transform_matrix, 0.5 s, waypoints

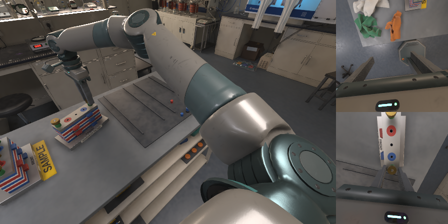R 779 -162 139, 0 0 -100, 99 12 0, 39. L 385 379 380, -1 -1 -100, 0 -100 1, 128. Base. Head -43 42. Camera 116 -55 570, 54 -51 -68, -69 -73 0
right matrix: -0.124 0.992 -0.001 0.779 0.992 0.124 -0.001 -0.162 -0.001 -0.001 -1.000 0.139; gripper: 0.039
left matrix: 1.000 0.001 -0.006 0.385 0.001 -1.000 -0.006 0.379 -0.006 0.006 -1.000 0.380; gripper: 0.128
base: 0.000 0.000 0.000
head: -0.756 0.739

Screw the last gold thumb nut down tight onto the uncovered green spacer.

right matrix: -0.971 0.239 0.000 0.778 0.239 0.971 -0.002 -0.162 -0.001 -0.002 -1.000 0.139
left matrix: 1.000 0.001 -0.006 0.385 0.001 -1.000 -0.007 0.379 -0.006 0.007 -1.000 0.380
head: -0.754 0.739
